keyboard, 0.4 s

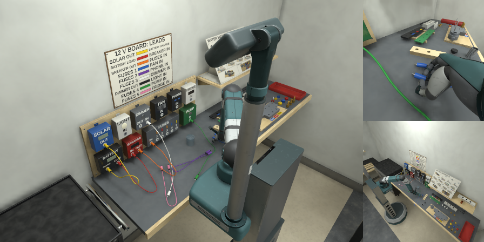R 225 1114 1379, -43 84 33, 67 5 74, 4, tips 18 33 106, 18 61 107, 6 43 74. Base. Camera 1951, 0 57 82, 100 0 0

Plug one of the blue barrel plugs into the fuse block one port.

> x4 thumb 1 2 -2 index 1 -4 -2 middle 0 0 -1
